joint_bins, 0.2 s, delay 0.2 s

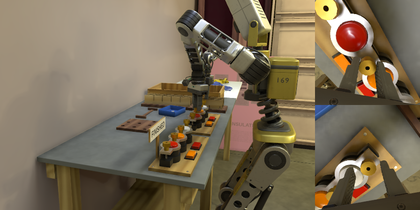R joints 118 60 -119 138 -84 77 105, 295 -205 110, 0 0 -100, -51 -86 0, 42. L joints 126 2 -122 117 -64 51 139, 297 -14 94, 0 0 -100, 70 -72 0, 26. Torso joints 409. Base. Camera 65 1339 417, 30 -93 -22, -95 -31 0

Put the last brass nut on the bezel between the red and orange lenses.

127 128 127 129 125 127 129 98 128 128 128 128 128 128 128 51 128 128 128 128
